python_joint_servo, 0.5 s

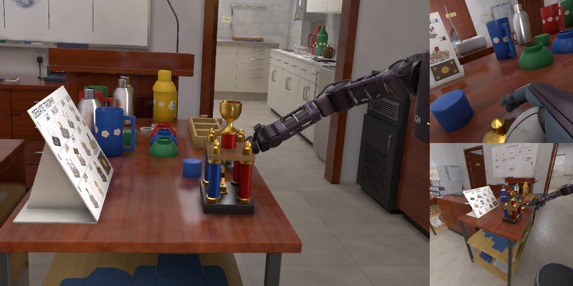R joints 45 65 -77 66 46 9 104, 576 -408 783, 55 63 -54, 75 -66 0, 80, tips 13 -7 104, 20 86 105, 5 85 105, -8 34 55, -18 33 50. Torso joints 611. Base. Camera 772 1209 1245, -10 -97 -23, -99 10 5
arm.servo_j([0.783, 1.137, -1.341, 1.152, 0.802, 0.162, 1.812])
arm.gripper.move(0.080)
arm.move_thumb(0.013, -0.007, 0.104)
arm.move_index(0.020, 0.086, 0.105)
arm.move_middle(0.005, 0.085, 0.105)
arm.move_ring(-0.008, 0.034, 0.055)
arm.move_little(-0.018, 0.033, 0.050)
torso.move(0.611)
base.move(0.000, 0.000, 0.000)

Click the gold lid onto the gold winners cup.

arm.servo_j([1.277, 1.237, -1.834, 1.354, 0.783, -0.111, 1.867])
arm.gripper.move(0.069)
arm.move_thumb(0.013, -0.001, 0.104)
arm.move_index(0.020, 0.082, 0.105)
arm.move_middle(0.005, 0.079, 0.105)
arm.move_ring(-0.009, 0.034, 0.055)
arm.move_little(-0.018, 0.032, 0.050)
